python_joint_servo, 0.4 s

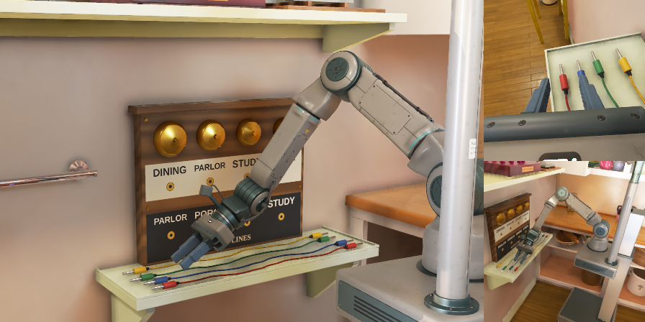R joints -6 53 28 105 84 27 32, 499 411 61, 0 81 -59, 100 0 0, 42. Torso joints 543. Base. Camera -910 963 551, 88 -44 -17, -45 -89 0
arm.servo_j([-0.110, 0.932, 0.491, 1.841, 1.464, 0.478, 0.556])
arm.gripper.move(0.042)
torso.move(0.543)
base.move(0.000, 0.000, 0.000)

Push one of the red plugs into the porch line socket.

arm.servo_j([-0.163, 0.994, 0.445, 1.758, 1.343, 0.526, 0.627])
arm.gripper.move(0.026)
